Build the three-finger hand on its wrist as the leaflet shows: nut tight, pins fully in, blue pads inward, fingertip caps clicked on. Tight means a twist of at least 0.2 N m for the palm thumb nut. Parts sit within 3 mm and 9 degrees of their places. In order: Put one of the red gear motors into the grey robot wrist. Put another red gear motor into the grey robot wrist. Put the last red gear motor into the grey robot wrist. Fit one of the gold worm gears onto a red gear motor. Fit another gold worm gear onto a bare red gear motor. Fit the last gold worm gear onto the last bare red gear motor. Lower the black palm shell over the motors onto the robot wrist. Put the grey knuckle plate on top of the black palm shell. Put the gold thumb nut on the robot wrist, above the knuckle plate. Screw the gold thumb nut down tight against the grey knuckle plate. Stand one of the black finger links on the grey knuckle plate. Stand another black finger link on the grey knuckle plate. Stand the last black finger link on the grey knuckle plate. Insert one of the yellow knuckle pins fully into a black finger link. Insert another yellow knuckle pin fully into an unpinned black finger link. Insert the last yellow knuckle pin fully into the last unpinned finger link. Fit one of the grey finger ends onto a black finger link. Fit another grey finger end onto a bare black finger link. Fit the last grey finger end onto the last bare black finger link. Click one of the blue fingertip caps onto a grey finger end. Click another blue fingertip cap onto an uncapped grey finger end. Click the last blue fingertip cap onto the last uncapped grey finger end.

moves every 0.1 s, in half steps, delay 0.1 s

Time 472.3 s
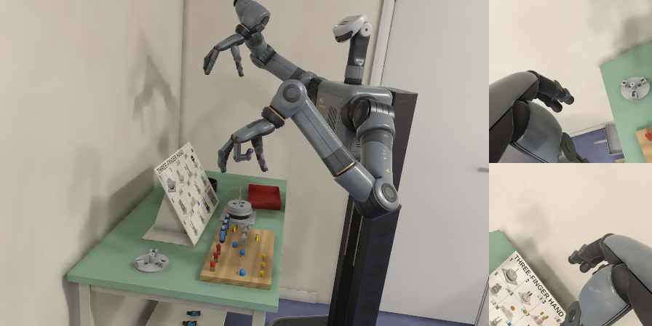C517 R489520601499600499402499482096t517487622i529606623m506607625r482607621e525507687 L509575496500600500598500518084t517504623i528404625m506403625r487460567e599588491

L491546522500506500500t500493500i499512500m500512500
L487560527500508500500i499511500m500512500
L486568529500510500500t500497498i499511500m500512500
L485574533500510500500t500492499i499511500m500512500
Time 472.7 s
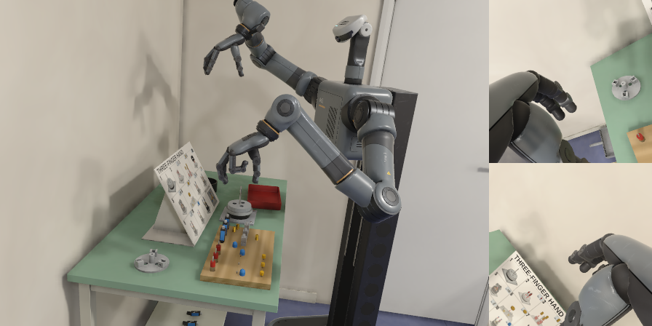C517 R489520601499600499402499482096t517487622i529606623m506607625r482607621e525507687 L507587501500600500599500512062t517496624i527418625m506418625r487460567e603592494

L484576535502510501500t500489500i499512500m500512500
L485576533502510501500t500488500i499505500m500505500
L487576533499510502500t500488500i500505500m500505500
L486576535499510502500t500494500i500501500m500501500
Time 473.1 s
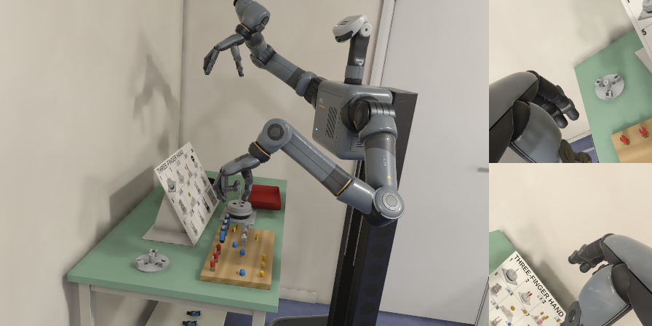C517 R489520601499600499402499482096t517487622i529606623m506607625r482607621e525507687 L503603509500600500600500505038t517482624i526428625m506428625r487460567e607596498

L484576535500510500500t500495499i499506499m500506499r500500499
L484576535500510500500t499500500i500501500m500501500r500500499
L485576533500510500500t500499500i500501500m500501500
L485576533502510501500t501488498i500504499m500505499r500500499
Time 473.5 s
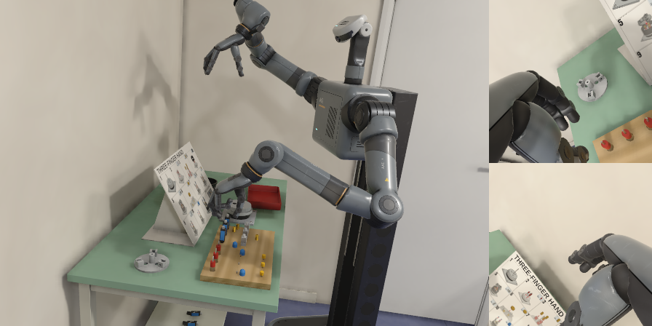C517 R489520601499600499402499482096t517487622i529606623m506607625r482607621e525507687 L500620516501600500600499497031t517479623i525431625m506431624r487460566e608599502

L485574533502510501500t500498500i500499500m500499500r500500501
L486572531499510502500t500500501r500500501
L488562530499508502500
L490552524500506500500
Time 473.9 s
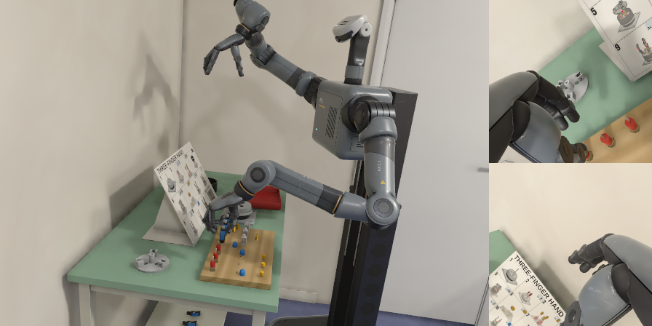C517 R489520601499600499402499482096t517487622i529606623m506607625r482607621e525507687 L497635523500600500599500490029t517476624i526431625m506431624r487460567e608602506

L491538516500506500500
L496526511
L498514506
hold
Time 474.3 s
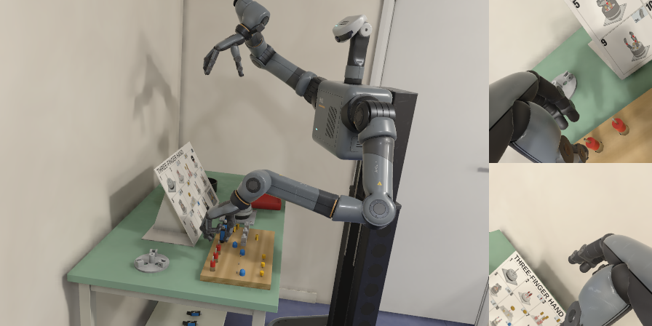C517 R489520601499600499402499482096t517487622i529606623m506607625r482607621e525507687 L495641525500600500599500487030t517477624i526431625m506430624r487460567e607603508

hold
hold
L500508500
L498518499
L498532499
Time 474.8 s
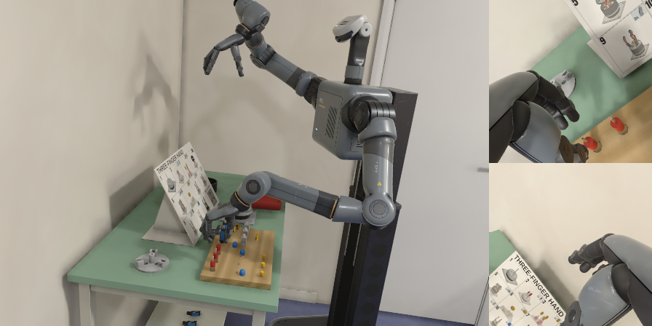C517 R489520601499600499402499482096t517487622i529606623m506607625r482607621e525507687 L495643525500600500599500487030t517477624i526431625m506430624r487460567e607604508

L497544497
L499548497
L501544498
L500532500
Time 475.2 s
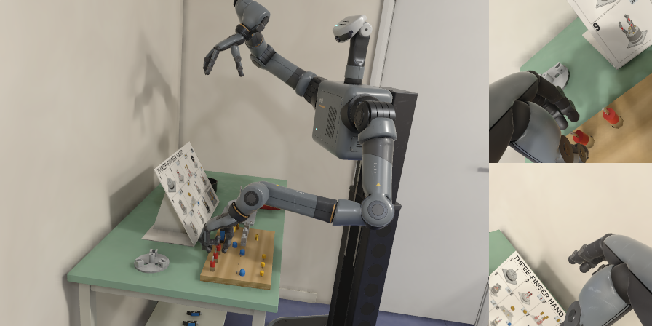C517 R489520601499600499402499482096t517487622i529606623m506607625r482607621e525507687 L495653525501600500599499487030t517477624i526431625m506430624r487460567e607605510

L500520500
L500508500
hold
L500500500
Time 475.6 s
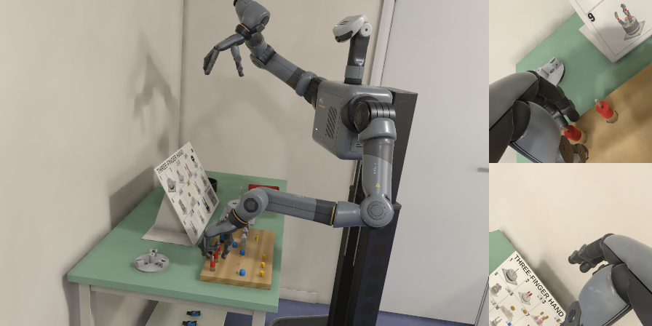C517 R489520601499600499402499482096t517487622i529606623m506607625r482607621e525507687 L495656525500600500599500487030t517477624i526431625m506430624r487460567e607605511

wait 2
Lt500493500i500505500m500505500
hold
Lt500494500i500505500m500505500
Lt500494499i500505500m500505500
Lt500494500i500505500m500505500
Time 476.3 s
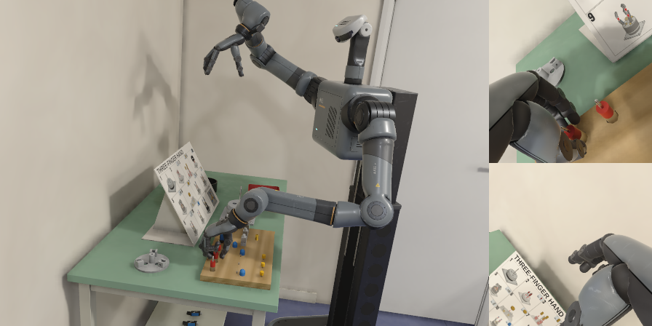C517 R489520601499600499402499482096t517487622i529606623m506607625r482607621e525507687 L495656525500600500599500487018t517470624i525436625m506436624r487460567e607605511

Li499505500m500505500
Lt500496500i499506500m500505500
Lt500498500i500501500m500501500
Lt501492497i500503498m500502498r500500499
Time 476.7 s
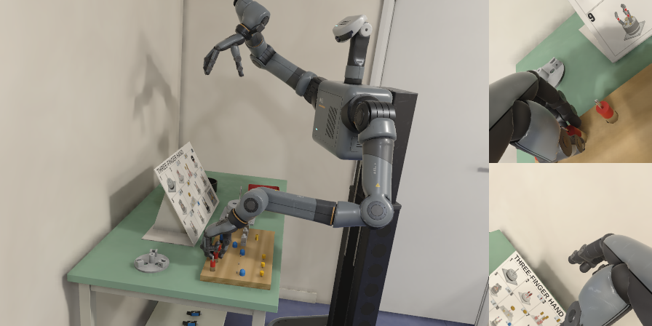C517 R489520601499600499402499482096t517487622i529606623m506607625r482607621e525507687 L495656525500600500599500487009t517466624i525441625m506441625r487460567e607605511

Lt501486495i500505497m500504497r500500497
Lt502483494i499508497m500507497
Lm500507497r500500497
Lt502486495r500500497
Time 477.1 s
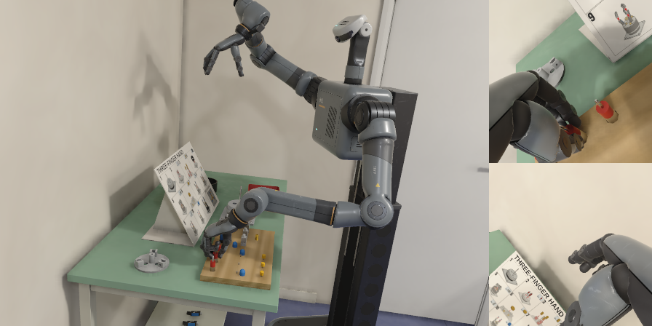C517 R489520601499600499402499482096t517487622i529606623m506607625r482607621e525507687 L495656525500600500599500487007t517464623i525440624m506440624r487460564e607605511

Lr500500497
Lr500500497
hold
Lr500499497
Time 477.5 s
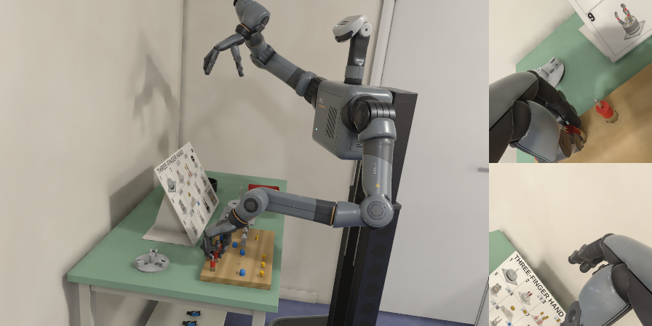C517 R489520601499600499402499482096t517487622i529606623m506607625r482607621e525507687 L495656525500600500599500487007t517464623i525440625m506440624r487460560e607605511

L500496500
L500490500
L500480500r500499498
L499468502500502500500
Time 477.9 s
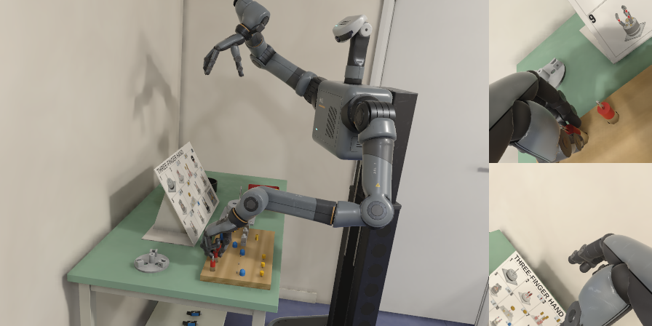C517 R489520601499600499402499482096t517487622i529606623m506607625r482607621e525507687 L495654525500600500599500487007t517464623i525440625m506440624r487458558e607605510

L501454507500506500500
L504438512500510500500
L506426522500516500500
L507420535500524500500
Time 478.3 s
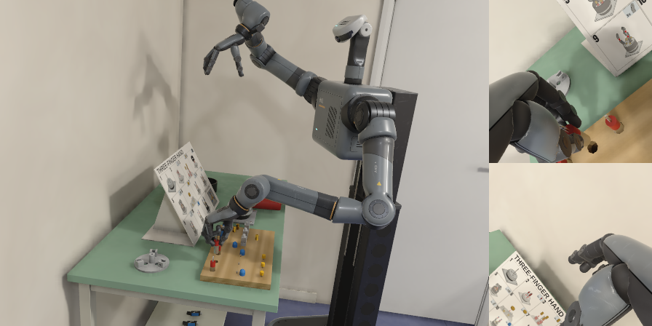C517 R489520601499600499402499482096t517487622i529606623m506607625r482607621e525507687 L495641527500600500598500480007t517464623i525440625m506440624r486458556e607602507

L509422547500530500500
L513430559502534501500
L515444575502536501500
L517462587500536500500
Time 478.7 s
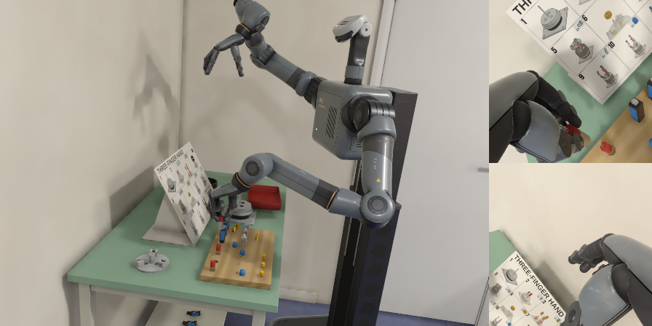C517 R489520601499600499402499482096t517487622i529606623m506607625r482607621e525507687 L498626540499600500590501457007t517464623i525440625m506440624r486458556e603599502

L520476596500536500500
L522484601502534501500
L521486603502534501500e464510520
L521488603500536500500e458510524
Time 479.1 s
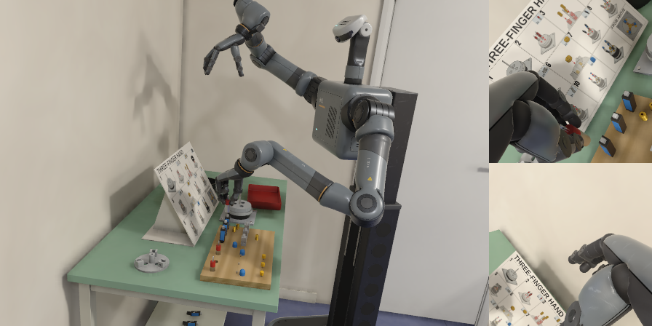C517 R489520601499600499402499482096t517487622i529606623m506607625r482607621e525507687 L502622561498600500576501435007t517464623i525440625m506440624r486458556e596600504

L521488603501536498500
L521488603503536499500
L521488603502536501500
L521488603502534501500
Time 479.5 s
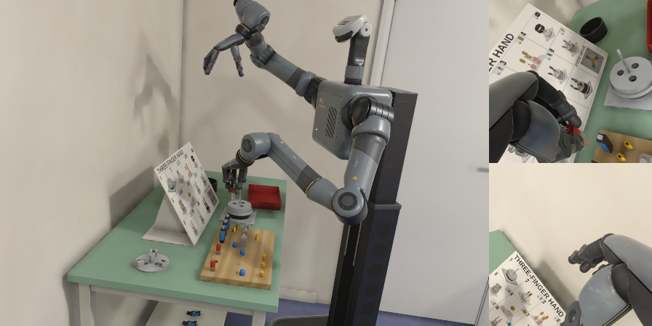C517 R489520601499600499402499482096t517487622i529606623m506607625r482607621e525507687 L506620584499600501556501417007t517463623i525440625m506440624r486458556e585601510

L521488603502534501500
L519488603502534501500
L519488603502536501500
L521488603502536501500
